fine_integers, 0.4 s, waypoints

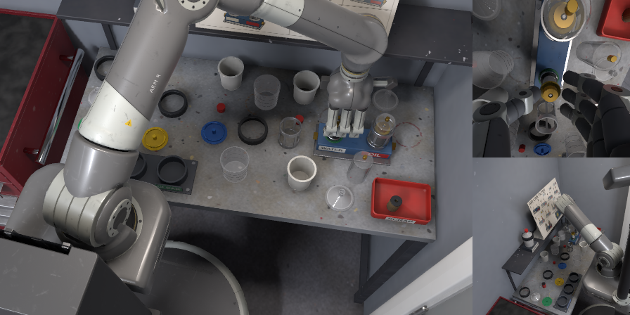R 495 -407 124, -6 -1 -100, -98 -19 6, 33, tips 0 -29 176, 30 27 178, 0 28 178, -30 27 178. Base. Camera -183 -330 1199, 43 12 -90, 24 -97 -1
49517,-40705,12389,23813,-19710,-648,3302,0,-2880,17576,3034,2669,17793,0,2752,17839,-3034,2684,17794,0,0,0

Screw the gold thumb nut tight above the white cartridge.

49437,-40612,12484,29829,-7596,-265,3384,0,-2865,17537,3034,2646,17843,0,2731,17840,-3034,2677,17843,4,-1,4
